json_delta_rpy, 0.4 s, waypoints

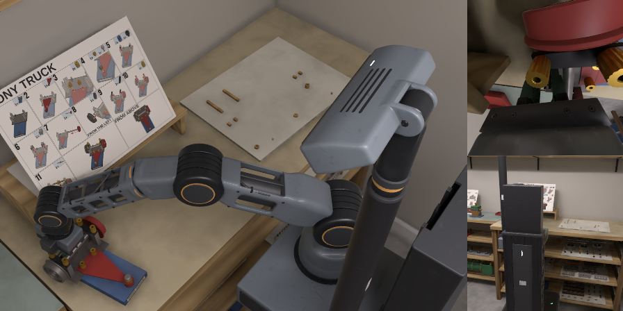R 566 375 41, 14 3 -99, -97 -17 -14, 22. Base. Camera -185 659 1186, 41 -51 -76, -78 -63 0

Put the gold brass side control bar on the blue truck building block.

{"arm": {"position": {"x": 0.0, "y": 0.0, "z": 2.0}, "rotation": {"roll": -0.5, "pitch": -0.3, "yaw": -0.3}, "grip": 0.21}, "base": {"forward": 0.1, "left": 0.0, "turn_left": 0.0}}
